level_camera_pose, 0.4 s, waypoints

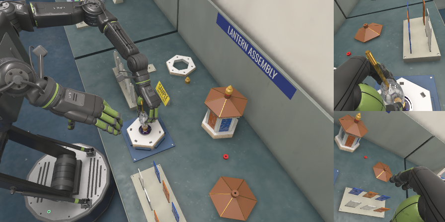R -184 530 362, 0 100 0, 100 0 10, 96, tips 15 -12 123, 21 106 124, 4 106 125, -13 107 122, -28 104 102. L -93 838 604, -24 94 -26, -74 0 68, 28, tips 18 -25 124, 24 -68 125, 6 -67 125, -10 -43 56, -22 -42 51. Base. Camera 1731, 0 80 61, 100 0 0
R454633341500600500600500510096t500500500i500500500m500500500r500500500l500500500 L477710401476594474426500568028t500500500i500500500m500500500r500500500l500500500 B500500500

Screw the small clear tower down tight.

R454633340500600500600500510096 L476709401467593486458499591013t498474491i498514496m500511497
